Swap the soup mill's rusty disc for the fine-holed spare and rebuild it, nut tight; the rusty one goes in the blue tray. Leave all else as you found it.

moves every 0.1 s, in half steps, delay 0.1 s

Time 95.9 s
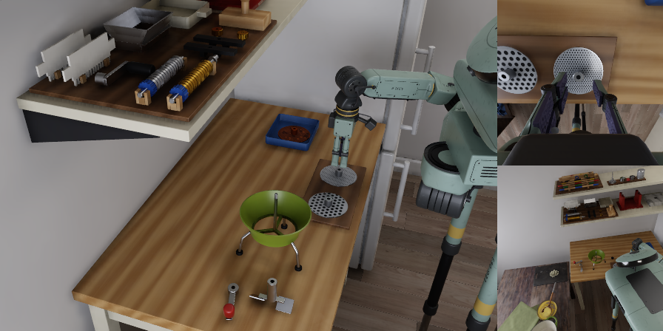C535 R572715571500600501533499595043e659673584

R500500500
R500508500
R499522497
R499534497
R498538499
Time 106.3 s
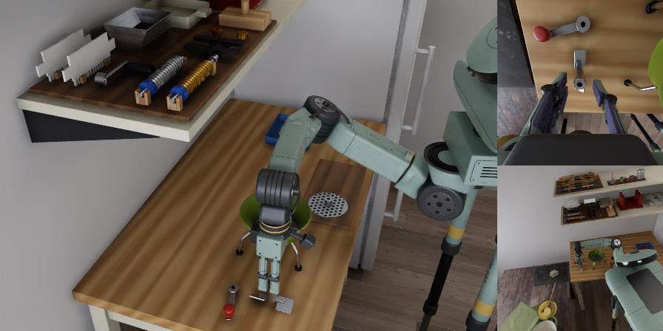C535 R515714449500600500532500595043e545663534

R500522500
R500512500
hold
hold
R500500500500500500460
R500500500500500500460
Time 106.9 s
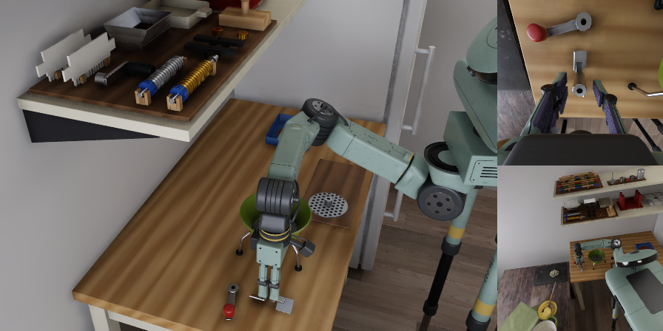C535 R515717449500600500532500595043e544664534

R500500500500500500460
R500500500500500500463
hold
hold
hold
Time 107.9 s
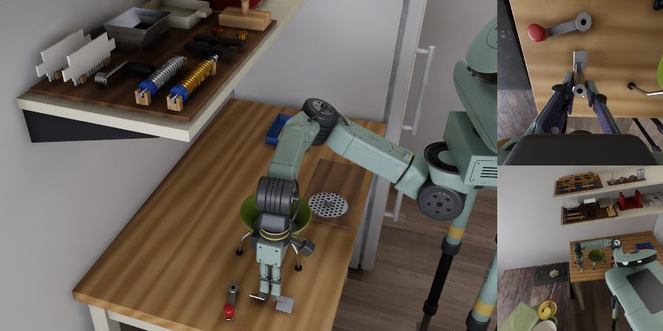C535 R515715449500600500532500595020e545663534

R500414504
R502400510
R502396516
R502398527
R503402538e529458508
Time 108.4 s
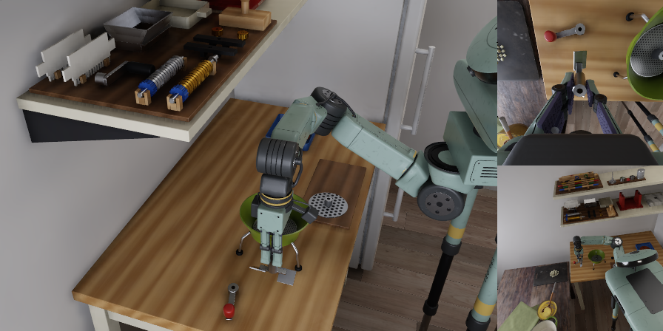C535 R515690452500600500532500595020e550652533

R504412556e534462523
R505426574
R506448592
R508472599
R507488605
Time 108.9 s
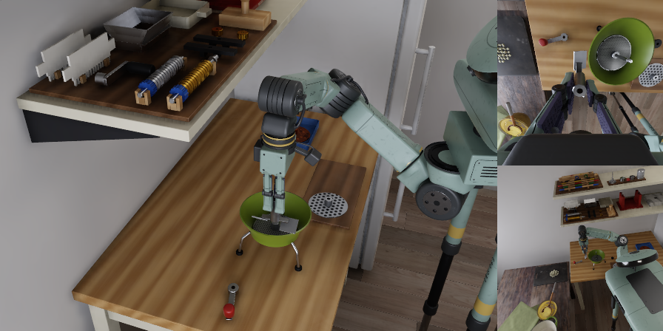C535 R517670471500600499532501595020e559647545

R506498603
R506504583
R505506561
R502504531
hold
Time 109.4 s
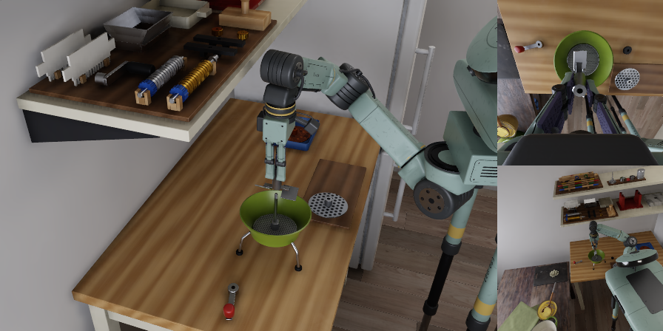C535 R519670494500600500532500595020e566651558

R500500500
hold
R500504500
R500518500
R500530500e503510512
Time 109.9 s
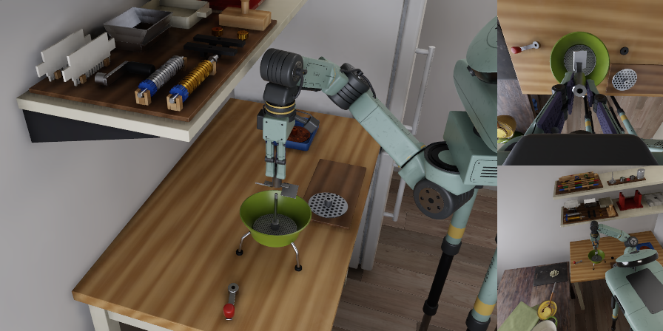C535 R519671494500600500532500595020e566652559

R499530502
R500520500
R500514500
R498512499
hold
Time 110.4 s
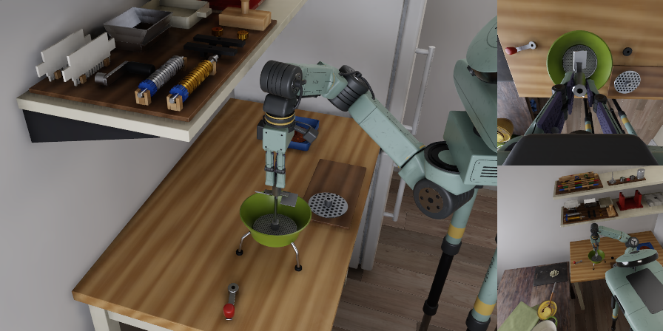C535 R519677494500600500532500595020e566654561

R500502500
hold
hold
R500520500
R500540500
R500556500
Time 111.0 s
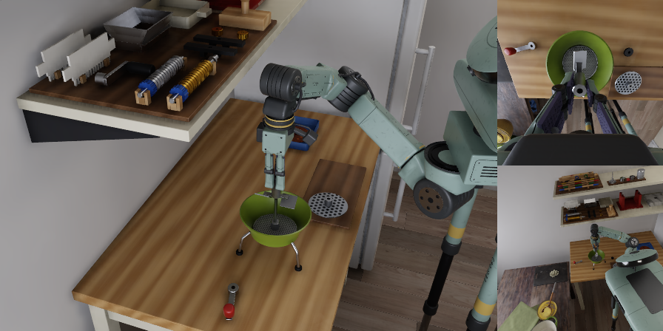C535 R519681494500600500532500595020e566657562

R500558500
R500560500
R500552500
R500538500
R500524500
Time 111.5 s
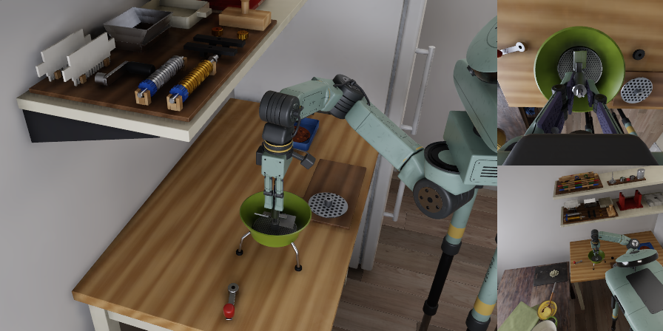C535 R519696494500600500532500595020e565664566

R502512501
hold
hold
hold
R500502500500500500524
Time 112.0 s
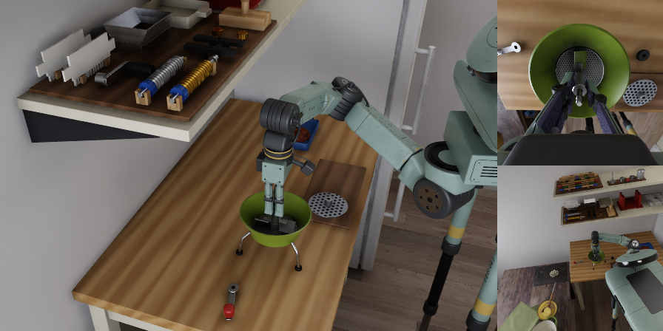C535 R519698494500600500532500595020e565665566

hold
hold
hold
hold
hold
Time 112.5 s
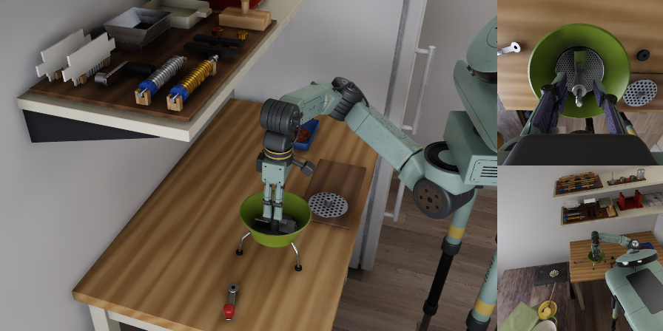C535 R519699494500600500532500595044e565665567

R500488500
R500468500
R500444500
R500424500
R493422491500508500500e502452470
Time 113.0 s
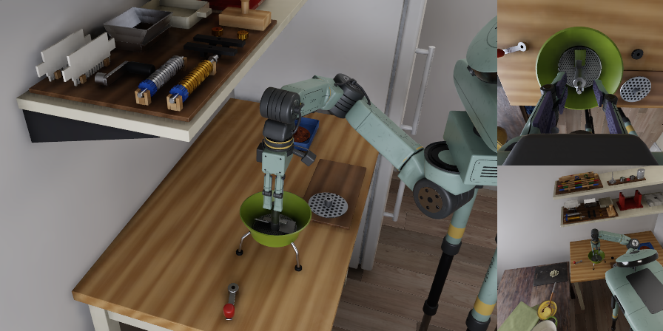C535 R519687494500600500532500595044e566660564

R481432472501524503500
R469456454503538503500
R459482439503546503500
R453512432502552505500e462488436
R451540427502560505500e451510438
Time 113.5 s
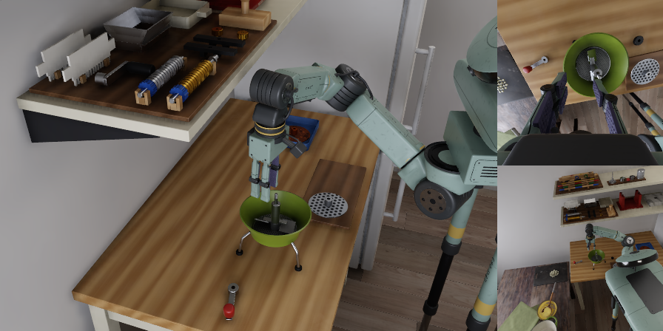C535 R510678481498600502563500578044e560649549

R451562427503564503500e452512438
R453570432505564504500e459512439
R457576438504564506500e453534443
R460584441505564504500e454544445
R466592448506564502500
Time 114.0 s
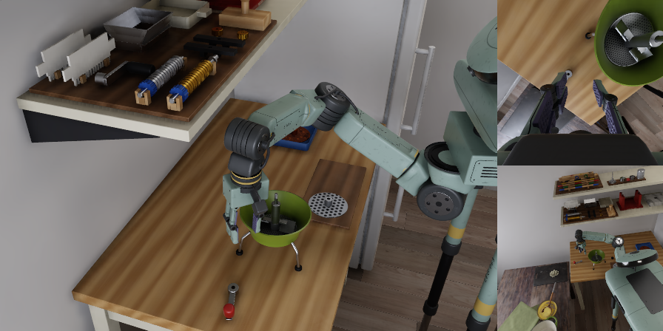C535 R497697463499600508596499527044e547656531

R474594459506562502500
R481586472503548503500
R490570487501522503500
R498544495
R501518498
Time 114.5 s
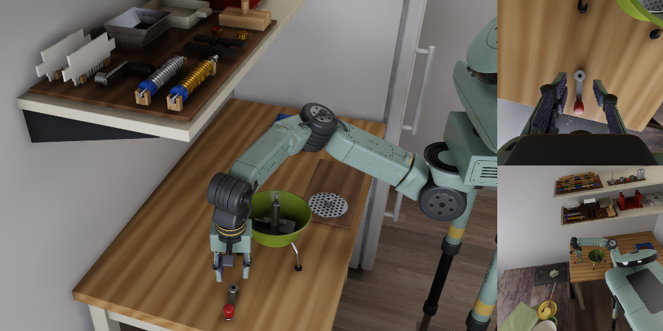C535 R493717456501599512600500493044e542663525

hold
R499500502
hold
hold
R500518500
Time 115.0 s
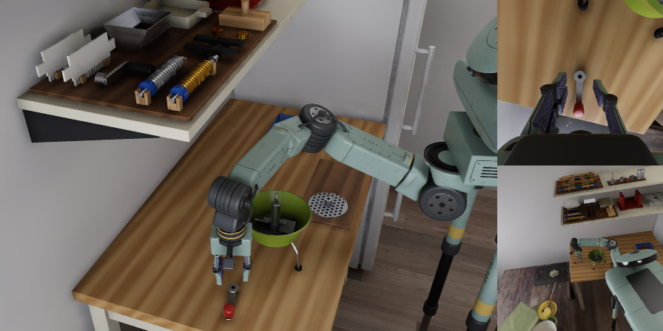C535 R493717456500599512600500494044e542663525

R499534502
R500542504498500499500
R502544505
R500536504
R499526502
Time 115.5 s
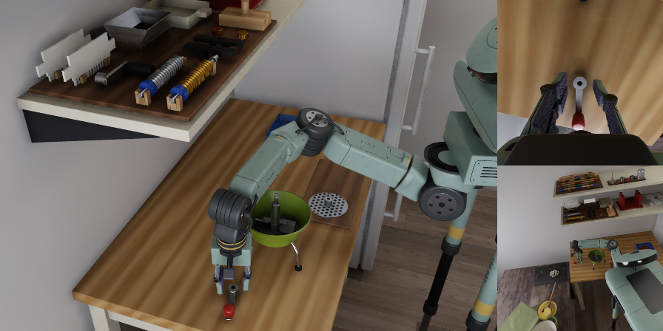C535 R493728457501599511600500494044e541668528

R499512502
hold
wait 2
R501500498500500500460
R500500500500500500460
R500500500500500500460
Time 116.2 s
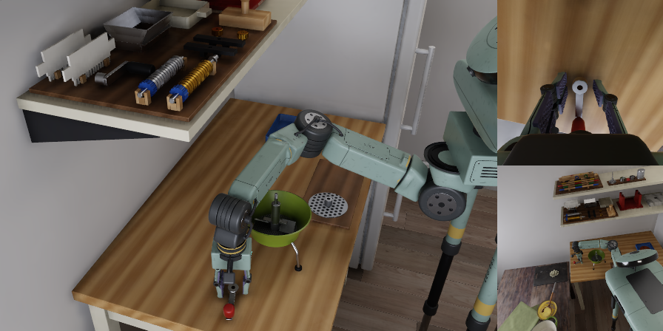C535 R493730458501599511600500494043e540669528

R500500500500500500460
hold
hold
hold
hold
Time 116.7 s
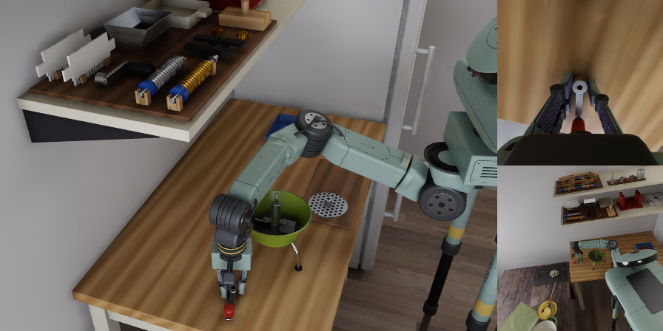C535 R493730458501599511600500494024e540669528

R500492500
R500478500
R502454501500492500500
R507426503498474499500
R518410510496458500500
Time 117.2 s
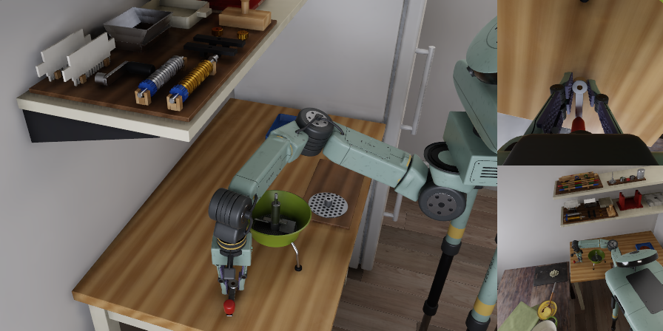C535 R494722458500599511600500499024e542665528

R532400516496446500500
R543406521496442498500
R553410525497440497500
R558416533497440497500
R561420541496440494500
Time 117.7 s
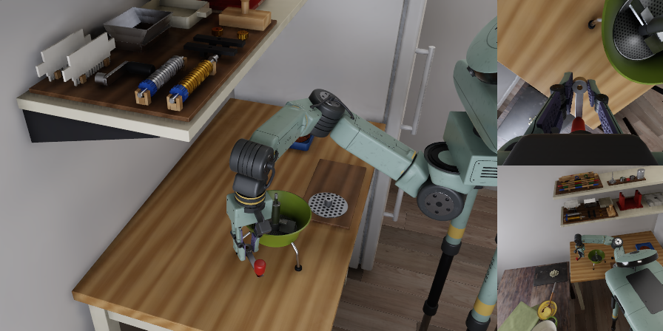C535 R504696463496600505587501549024e550656538

R557428555496438494500
R548440571498440495500
R537456587499440493500
R524476597499442493500e536518568
R512498588498456495500e543508562
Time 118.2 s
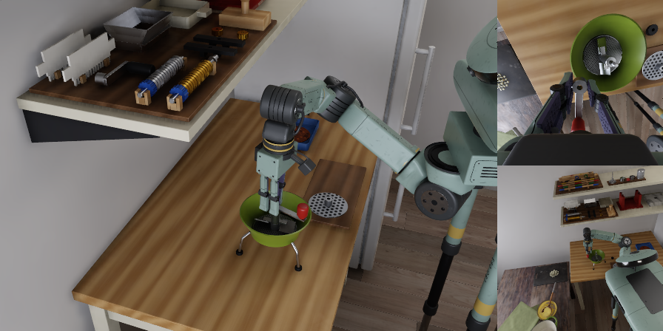C535 R517680482498600500546501589024e559658555

R507514566500478496500
R504518536
R501510513
hold
hold
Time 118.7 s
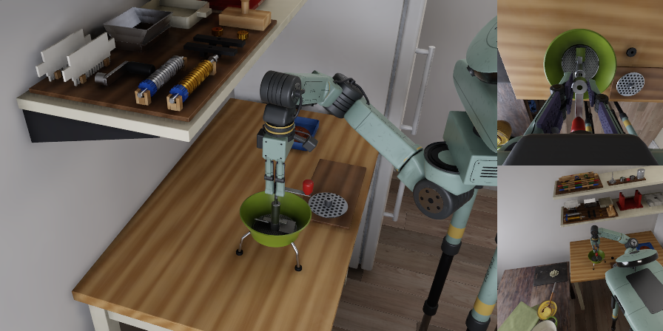C535 R519682494500600500532500595024e564660562

hold
R498508499
R499516502
R499518502
R500514500
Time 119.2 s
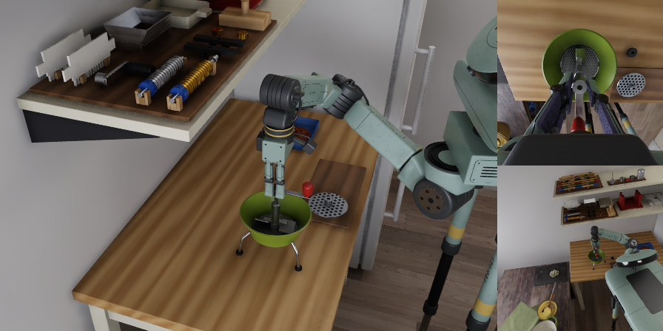C535 R519685494500600500532500595024e564661563

hold
R500502500
hold
hold
R500516500e513490506
R500530500e520482509
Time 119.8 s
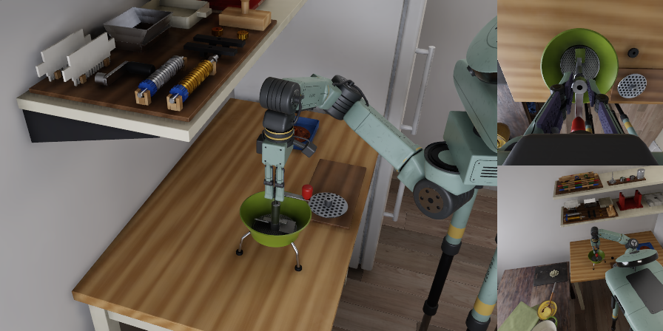C535 R519688494500600500532500595024e565661564

R500526500e514492508
R500520500
R500512500
R500504500
hold
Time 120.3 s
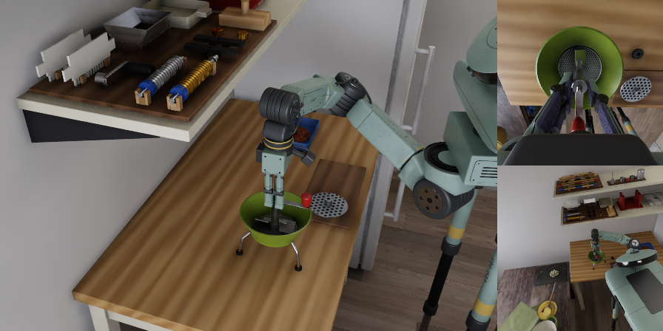C535 R519692494500600500532500595024e566661565

hold
R500500500500500500520
hold
hold
hold
hold
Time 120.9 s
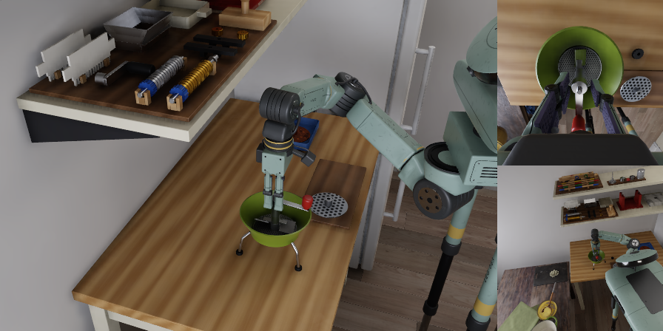C535 R519692494500600500532500595044e566661565

hold
R500494500
R500484500
R500468500
R500456500
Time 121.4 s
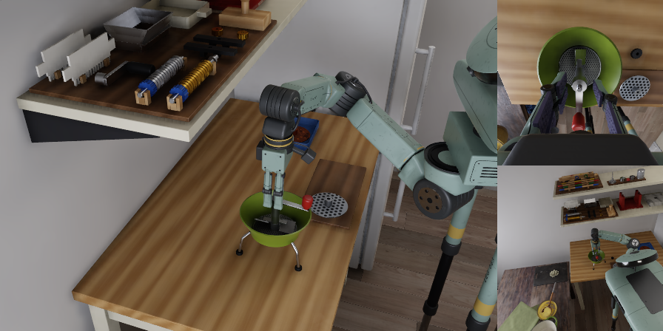C535 R519688494500600500532500595044e566659564

R506450507500500500504
R516448520
R531466539500496500500
R547498563502494501500
R551526580500494500500e574516566
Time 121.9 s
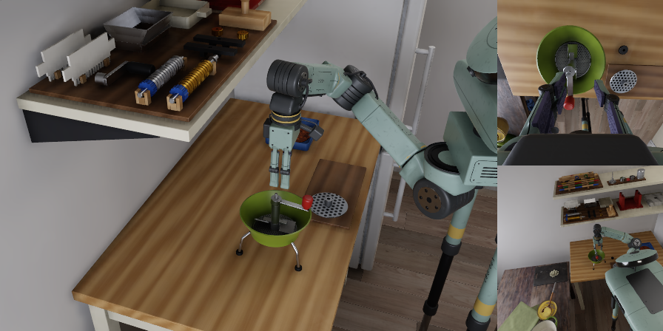C535 R525679502500600500530500595048e573657569

R543544588500496500500e586518567
R525556585500496500500e579518553
R502566586501494498500e570524545
R488572584501494498500e552532537
R480576576501494498500e545524528
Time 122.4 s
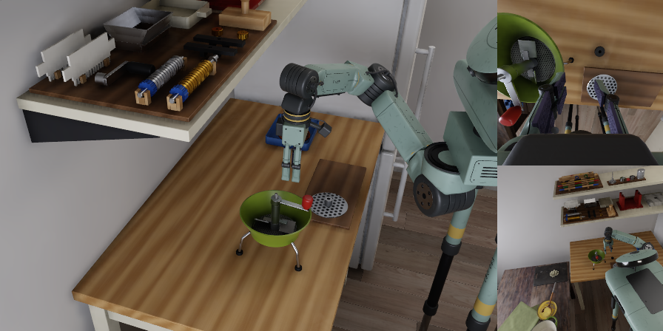C535 R530695526500600500525500597048e593664583

R479584565500494500500e534524521
R481590550502494501500
R486586533
R493568517
R499542506
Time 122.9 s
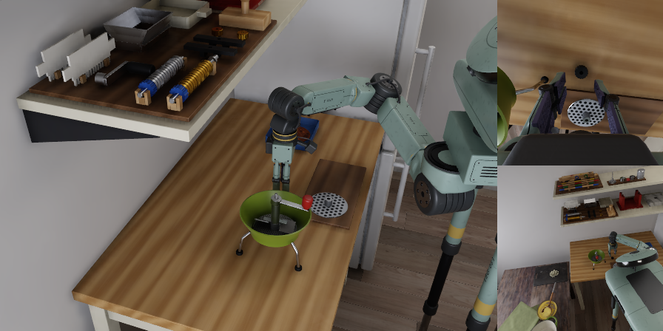C535 R526717538500600500521500598048e598674589

R500518500
hold
R500500500
hold
R500508500
R500522500500498500500
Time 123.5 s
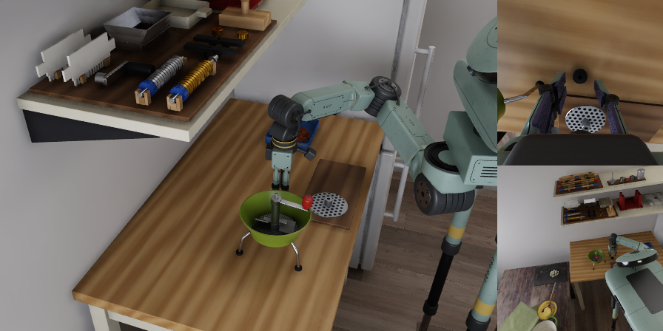C535 R526720538500600500521500598048e599675589

R499534502
R499538502
R500534500
R501528498
R500516500
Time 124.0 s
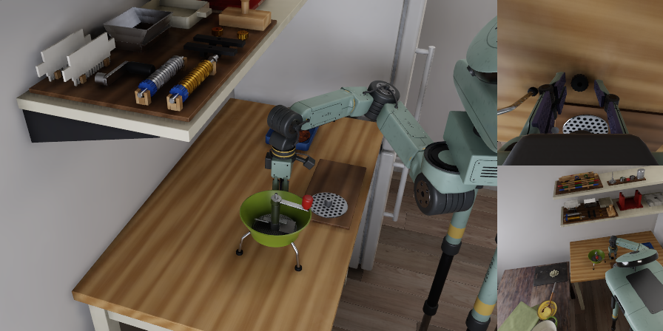C535 R526729539500600500520500598048e599680590

R500506500
hold
hold
R500500500500500500460
R500500500500500500460
R500500500500500500460
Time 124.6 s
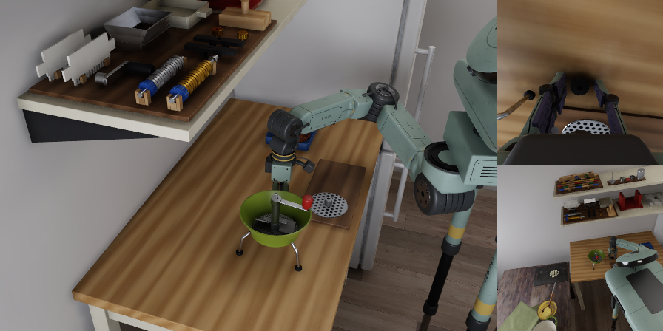C535 R526730539500600500520500598042e599680590

R500500500500500500460
R500500500500500500465
hold
hold
hold
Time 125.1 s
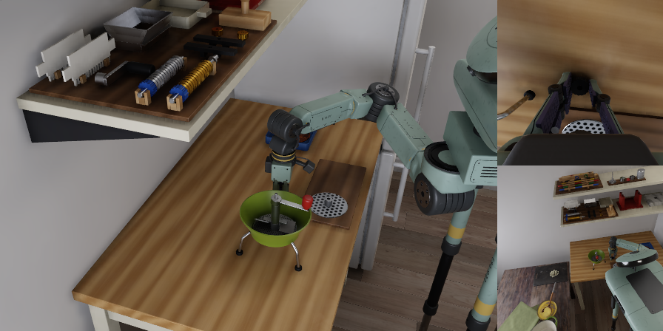C535 R526730539500600500520500598028e599680590

R500498500
R500486500
R501470498
R506450492498490499500
R512430483500480500500
